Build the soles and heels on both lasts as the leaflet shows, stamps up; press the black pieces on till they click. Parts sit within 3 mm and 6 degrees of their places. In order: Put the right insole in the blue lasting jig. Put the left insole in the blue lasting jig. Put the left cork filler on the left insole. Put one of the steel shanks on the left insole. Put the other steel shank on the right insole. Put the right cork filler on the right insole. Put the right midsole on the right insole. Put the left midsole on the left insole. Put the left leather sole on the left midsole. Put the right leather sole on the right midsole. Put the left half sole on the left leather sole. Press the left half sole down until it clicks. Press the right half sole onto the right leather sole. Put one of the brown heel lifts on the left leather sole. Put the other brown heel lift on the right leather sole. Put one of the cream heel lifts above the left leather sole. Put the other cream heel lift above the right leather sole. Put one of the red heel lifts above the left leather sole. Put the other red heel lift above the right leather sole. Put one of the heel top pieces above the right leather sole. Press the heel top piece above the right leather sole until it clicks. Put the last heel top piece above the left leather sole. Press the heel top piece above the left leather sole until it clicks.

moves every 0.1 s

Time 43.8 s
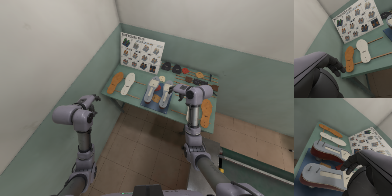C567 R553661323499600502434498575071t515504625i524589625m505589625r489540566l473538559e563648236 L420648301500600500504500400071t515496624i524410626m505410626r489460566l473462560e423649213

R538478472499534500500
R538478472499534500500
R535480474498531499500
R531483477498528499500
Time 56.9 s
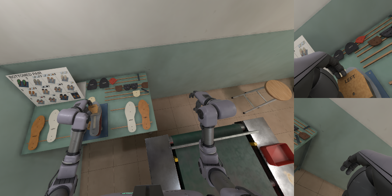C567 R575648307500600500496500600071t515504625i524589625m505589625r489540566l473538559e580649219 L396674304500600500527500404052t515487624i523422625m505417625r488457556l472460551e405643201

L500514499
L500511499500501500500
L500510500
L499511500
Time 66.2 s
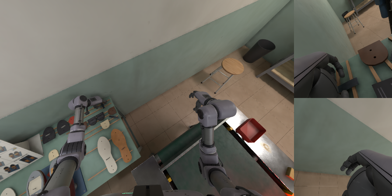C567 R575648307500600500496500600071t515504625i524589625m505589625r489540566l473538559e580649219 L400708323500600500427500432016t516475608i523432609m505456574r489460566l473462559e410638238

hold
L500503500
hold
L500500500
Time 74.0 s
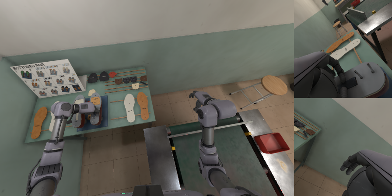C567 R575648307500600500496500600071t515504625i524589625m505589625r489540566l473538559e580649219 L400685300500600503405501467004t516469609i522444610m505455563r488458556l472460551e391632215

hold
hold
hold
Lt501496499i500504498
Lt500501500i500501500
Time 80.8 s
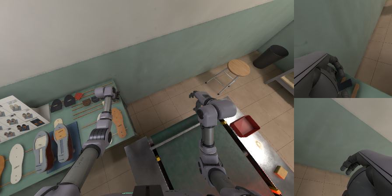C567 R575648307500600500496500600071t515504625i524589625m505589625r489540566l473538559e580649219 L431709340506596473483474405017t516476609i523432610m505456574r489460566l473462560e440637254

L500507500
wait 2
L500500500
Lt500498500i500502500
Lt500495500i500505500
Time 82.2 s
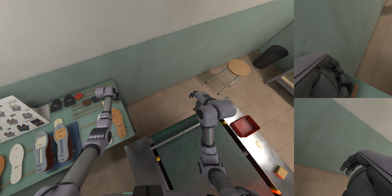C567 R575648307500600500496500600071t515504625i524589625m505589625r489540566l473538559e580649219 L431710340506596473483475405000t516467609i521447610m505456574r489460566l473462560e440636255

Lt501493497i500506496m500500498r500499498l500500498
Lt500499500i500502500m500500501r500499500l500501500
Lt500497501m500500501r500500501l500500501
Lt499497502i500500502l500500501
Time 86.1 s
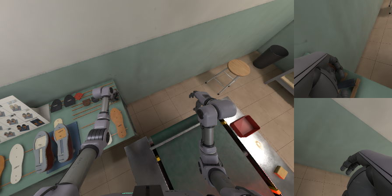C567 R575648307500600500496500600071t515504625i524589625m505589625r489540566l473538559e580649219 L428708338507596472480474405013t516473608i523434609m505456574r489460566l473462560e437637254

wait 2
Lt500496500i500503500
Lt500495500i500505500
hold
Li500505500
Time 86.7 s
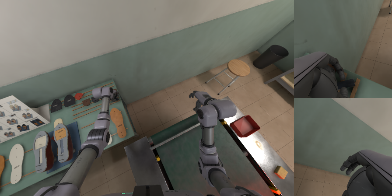C567 R575648307500600500496500600071t515504625i524589625m505589625r489540566l473538559e580649219 L428708338507596472480474405007t516469608i522438609m505456574r489460566l473462560e438637253

Lt500499500i500505500
Lt500498500i500505500
Lt500497500i500505500
Lt500496500i500505500
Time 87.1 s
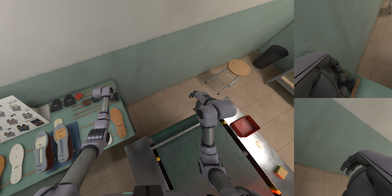C567 R575648307500600500496500600071t515504625i524589625m505589625r489540566l473538559e580649219 L428708338507596472480474405001t516466608i522445610m505456574r489460566l473462560e438637253

Lt500496500i500505500
Lt500496500i500505500
Lt500496500
Lt500496500
Lt500496500
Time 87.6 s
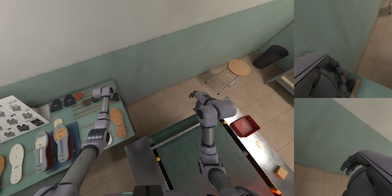C567 R575648307500600500496500600071t515504625i524589625m505589625r489540566l473538559e580649219 L428708338507596472480474405000t516461609i521450610m505456574r489460566l473462560e438637253

Lt500495500
Lt500498498i500503498m500500499r500500499l500500499
Lt501498498m500500497r500500497l500500497
hold
Lt500499499i500501499
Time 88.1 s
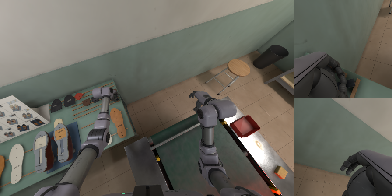C567 R575648307500600500496500600071t515504625i524589625m505589625r489540566l473538559e580649219 L428708338507596472480474405000t516460608i521450609m505456572r489460564l473462557e438637253

Lt500504500i501494500m500500501r500500501l500500501
Lt500511501i501487500m500500502r500500502l500500502
Lt500512501i501485501m500500503r500500502l500500502
Lt500509500i501490500
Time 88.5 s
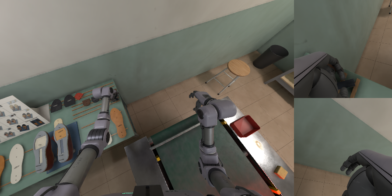C567 R575648307500600500496500600071t515504625i524589625m505589625r489540566l473538559e580649219 L428708338507596472480474405007t515469609i522439610m505456573r489460565l473462559e438637253

Lm500500501
hold
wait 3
L501492500
L501485500
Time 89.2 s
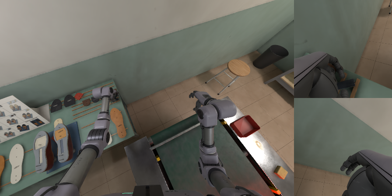C567 R575648307500600500496500600071t515504625i524589625m505589625r489540566l473538559e580649219 L428707338507596472480474405013t515473608i523434609m505456574r489460566l473462559e438637253

L500484500
L499488500
L499493500
hold
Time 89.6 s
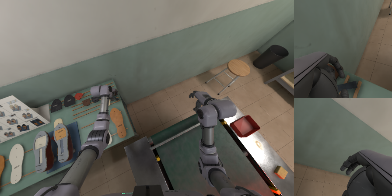C567 R575648307500600500496500600071t515504625i524589625m505589625r489540566l473538559e580649219 L428702338507596472480474405013t515473608i523434609m505456574r489460566l473462559e437638252

hold
hold
L500504501502505500500t500502500i500498500
L500508501504509500500
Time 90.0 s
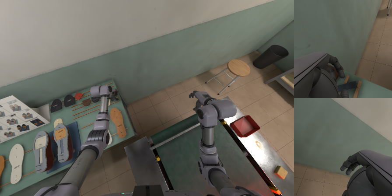C567 R575648307500600500496500600071t515504625i524589625m505589625r489540566l473538559e580649219 L428702339507596473478475406013t515473608i523434609m505456574r489460566l473462559e437638252

L500512501505511500500
L500514501505511500500
L500515501504508500500
L500514500
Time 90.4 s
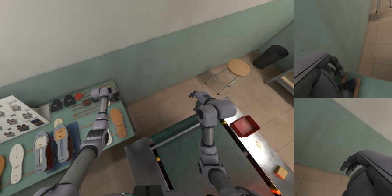C567 R575648307500600500496500600071t515504625i524589625m505589625r489540566l473538559e580649219 L428709339503598479464482409015t515475608i523432609m505456574r489460566l473462559e436637253

L500509499501501500500
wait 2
Lt500498500i500501500
Lt500495500i499505500
hold
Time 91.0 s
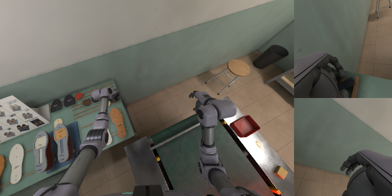C567 R575648307500600500496500600071t515504625i524589625m505589625r489540566l473538559e580649219 L428710339503598480463482409013t515473608i523434609m505456574r489460566l473462559e436637253

Li500505500
Li500505500
Lt500499500i500505500
Lt500498500i500505500
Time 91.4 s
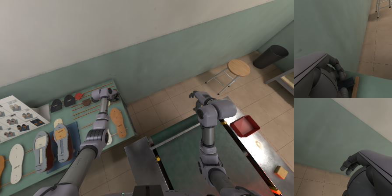C567 R575648307500600500496500600071t515504625i524589625m505589625r489540566l473538559e580649219 L428710339503598479463482409006t515470608i522441609m505456574r489460566l473462559e436637253

Lt500497500i500505500
Lt500496500i500505500
Lt500499499i500501499
Lt501495498i500505497m500500498r500500499l500500499
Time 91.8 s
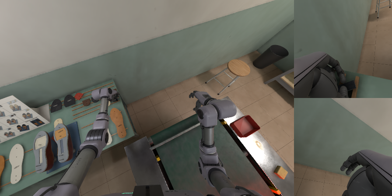C567 R575648307500600500496500600071t515504625i524589625m505589625r489540566l473538559e580649219 L428710339503598479463482409000t516466608i522446609m505456574r489460566l473462559e436637253

Lt501491496i499508495m500500497r500500497l500500497
Lt501490496i499509495m500500497
Lt499502502i500498503m500500502r500500502l500500501
Lt500500502i500500503r500500503l500500503
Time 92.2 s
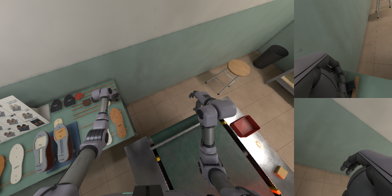C567 R575648307500600500496500600071t515504625i524589625m505589625r489540566l473538559e580649219 L428710339503598479463482409000t516461606i521450607m505456572r489460564l473463557e436637253

Lt500498502
Lt500496501
Lt500495500
Lt500502500i501495500
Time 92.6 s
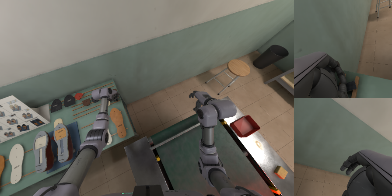C567 R575648307500600500496500600071t515504625i524589625m505589625r489540566l473538559e580649219 L428710339503598479463482409000t515460609i521449610m505456575r489460566l473462560e436637253

Lt500506500i501491500
Lt500510500i501489499
Lt500511500i501489500
Lt500510500i501491500
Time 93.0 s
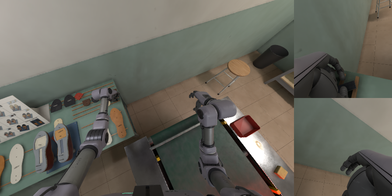C567 R575648307500600500496500600071t515504625i524589625m505589625r489540566l473538559e580649219 L428710339503598479463482409004t515467609i522440609m505456575r489460566l473462560e436637253

hold
Lt500503500
hold
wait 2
L500492500
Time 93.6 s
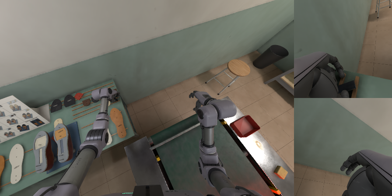C567 R575648307500600500496500600071t515504625i524589625m505589625r489540566l473538559e580649219 L428710339503598479463482409016t515475609i523432610m505456575r489460566l473462560e436637253

L500485500
L500483500
L500488499
L501493500
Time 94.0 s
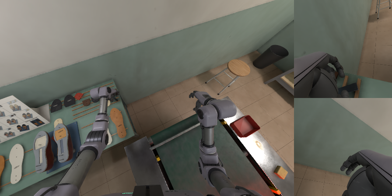C567 R575648307500600500496500600071t515504625i524589625m505589625r489540566l473538559e580649219 L428704339503598480464482409016t515475609i523432610m505456575r489460566l473462560e436638251

hold
hold
L500500500
L499500500501500500500
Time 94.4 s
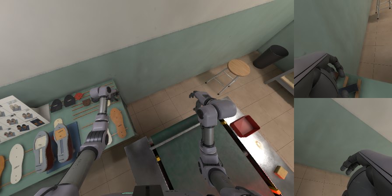C567 R575648307500600500496500600071t515504625i524589625m505589625r489540566l473538559e580649219 L428704339503598480463482409016t515475609i523432610m505456575r489460566l473462560e436638251

L497502500506502500500
L495506499510505500500
L493510498513506501500
L493511499513506501500
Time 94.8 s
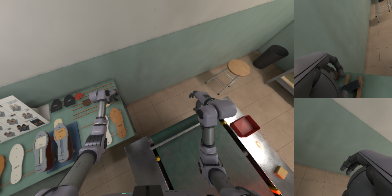C567 R575648307500600500496500600071t515504625i524589625m505589625r489540566l473538559e580649219 L426706339501600494458495410016t515475609i523432610m505456575r489460566l473462560e434641246

L496513500509504501500
L498513500505502501500
L500509501
hold
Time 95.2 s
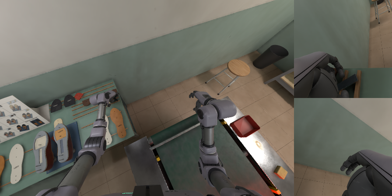C567 R575648307500600500496500600071t515504625i524589625m505589625r489540566l473538559e580649219 L425711340500600501455501411016t515475609i523432610m505456575r489460566l473462560e433642244

hold
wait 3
L500501500
hold
hold
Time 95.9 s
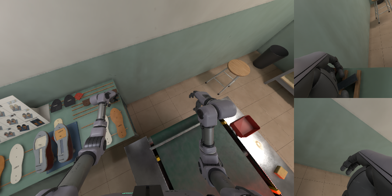C567 R575648307500600500496500600071t515504625i524589625m505589625r489540566l473538559e580649219 L425711340500600501455501411016t515475609i523432609m505456575r489460566l473462560e433642244

hold
Lt500496499i500503500
Lt500494499i499505500
Lt500495500
Li499505500
Li499505500
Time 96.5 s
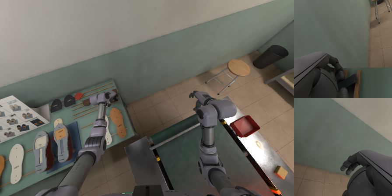C567 R575648307500600500496500600071t515504625i524589625m505589625r489540566l473538559e580649219 L425711340500600501455501411008t515470608i522438609m505456575r489460566l473462560e433642244

Lt500499500i499505500
Lt500498500i499505500
Lt500496500i500501500
Lt500499499i500501499
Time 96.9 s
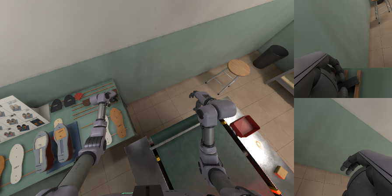C567 R575648307500600500496500600071t515504625i524589625m505589625r489540566l473538559e580649219 L425711340500600501455501411004t515468609i522442610m505456575r489460566l473462560e433642244

Lt501497498i500503498m500500498r500500498l500500498
Lm500500497r500500497
Lt501496499i500505498m500500497l500500497
Lm500500497r500500497
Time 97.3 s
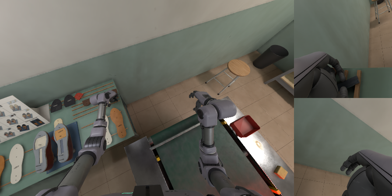C567 R575648307500600500496500600071t515504625i524589625m505589625r489540566l473538559e580649219 L425711340500600501455501411004t515468608i522442609m505456572r489460564l473462558e433642244

Lt501495498i500506497m500500497r500500497l500500498
Lt501494498i500507497m500500497l500500498
L502499498t501493497m500500497r500500497l500500498
L505496496
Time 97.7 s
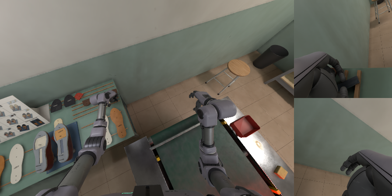C567 R575648307500600500496500600071t515504625i524589625m505589625r489540566l473538559e580649219 L426711339500600501455501411003t515468608i522443610m505456568r489460560l473462555e433642244

L506493496m500500497r500499497l500499498
L503491498
L500492500m500500497r500499498l500499498
L499496500
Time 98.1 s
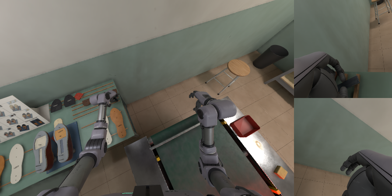C567 R575648307500600500496500600071t515504625i524589625m505589625r489540566l473538559e580649219 L427708338500600501455501411003t515468608i522443610m505456565r488459557l473461553e434643241

hold
Li500507496m500499499r500499499l500499499
hold
L496496498500503500500
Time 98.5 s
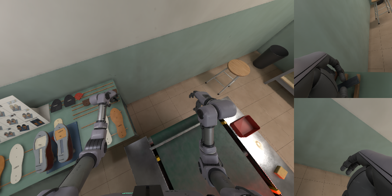C567 R575648307500600500496500600071t515504625i524589625m505589625r489540566l473538559e580649219 L427707338500600501454500411004t515468608i522443610m505455563r488458556l472460551e434644241

L489490493500508500500
L479482485500515500500
L470474478500521500500
L464468474499526500500
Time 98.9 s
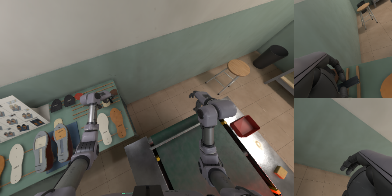C567 R575648307500600500496500600071t515504625i524589625m505589625r489540566l473538559e580649219 L417699331499600501435500424004t515468608i522443610m505455563r488458556l472460551e424643238

L461465472499528499500
L461465473499528499500
L460464471499529499500
L463467473499527499500
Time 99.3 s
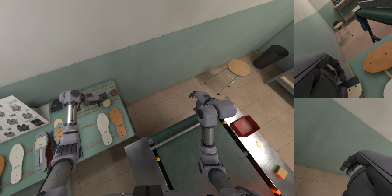C567 R575648307500600500496500600071t515504625i524589625m505589625r489540566l473538559e580649219 L401685320500600500410500456004t515468608i522443610m505455563r488458556l472460551e405636235

L467471477500524500500
L474477482499519500500
L482483487499513499500
L490491493499507499500
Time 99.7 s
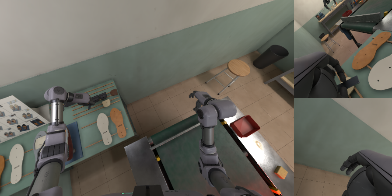C567 R575648307500600500496500600071t515504625i524589625m505589625r489540566l473538559e580649219 L392676313500600500402500479004t515468608i522443610m505455563r488458556l472460551e395629236

hold
L499499499
hold
hold
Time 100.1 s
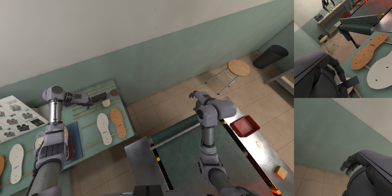C567 R575648307500600500496500600071t515504625i524589625m505589625r489540566l473538559e580649219 L391675312500600500402500480004t515468608i522443610m505455563r488458556l472460551e394628236

B498503504
L500500500500501500500 B492510516
L499500499 B483520532
B475530548
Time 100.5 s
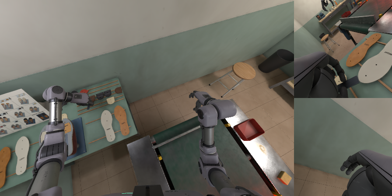C567 R575648307500600500496500600071t515504625i524589625m505589625r489540566l473538559e580649218 L392676313500600500402500481004t515468608i522443610m505455563r488458556l472460551e394628236

B468537560
B463542569
B462542571
B463542569
